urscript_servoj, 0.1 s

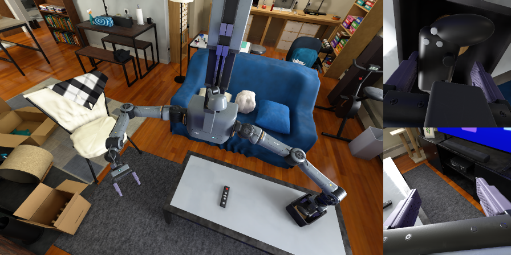R joints 92 80 -92 101 -21 32 -102, 587 -315 404, 55 78 -31, 82 -57 0, 94. L joints 48 80 -65 31 -76 10 -7, 245 823 107, 0 0 -100, -74 -68 0, 89. Torso joints 413. Base. Camera 851 68 1310, -66 -16 -74, -29 96 5
servoj([1.6072, 1.3936, -1.6138, 1.7591, -0.3676, 0.5620, -1.7753]) # right
rq_move(0) # right
servoj([0.8456, 1.4045, -1.1348, 0.5391, -1.3263, 0.1797, -0.1257]) # left
rq_move(13) # left
set_torso([0.413])
set_base([0.000, 0.000, 0.0000])

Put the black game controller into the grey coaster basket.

servoj([1.6067, 1.3935, -1.6140, 1.7595, -0.3668, 0.5618, -1.7750]) # right
servoj([0.8538, 1.3157, -1.1957, 0.3989, -1.2808, 0.2237, -0.1735]) # left
rq_move(40) # left
